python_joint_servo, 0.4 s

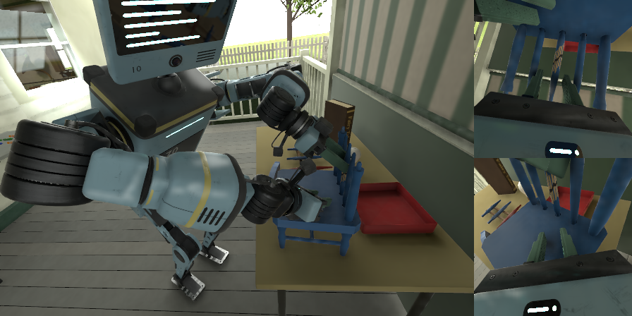R joints 151 25 -133 95 33 11 -108, 631 -5 142, 33 80 -50, 93 -38 1, 28. L joints 137 16 -92 95 -132 89 -91, 666 47 228, 77 13 -63, -17 99 0, 38. Torso joints 226. Base. Camera 723 -433 519, -53 68 -50, 82 55 -12
right.servo_j([2.630, 0.439, -2.326, 1.660, 0.575, 0.187, -1.894])
right.gripper.move(0.028)
left.servo_j([2.393, 0.281, -1.598, 1.665, -2.307, 1.558, -1.588])
left.gripper.move(0.038)
torso.move(0.226)
base.move(0.000, 0.000, 0.000)

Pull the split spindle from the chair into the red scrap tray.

right.servo_j([2.626, 0.432, -2.330, 1.659, 0.575, 0.182, -1.893])
right.gripper.move(0.029)
left.servo_j([2.392, 0.281, -1.599, 1.666, -2.308, 1.558, -1.587])
left.gripper.move(0.007)
